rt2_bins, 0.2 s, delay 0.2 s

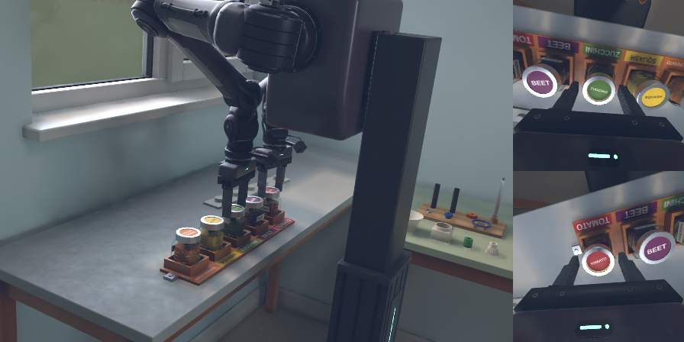R 269 -239 914, 0 0 -100, 15 99 0, 68. L 269 -51 913, 0 0 -100, -7 100 0, 68. Base. Camera -394 1101 1421, 45 -84 -29, -87 -49 9

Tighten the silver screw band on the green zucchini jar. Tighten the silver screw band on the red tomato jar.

0 128 128 128 128 128 217 98 128 128 128 128 128 213 98 128 128 128
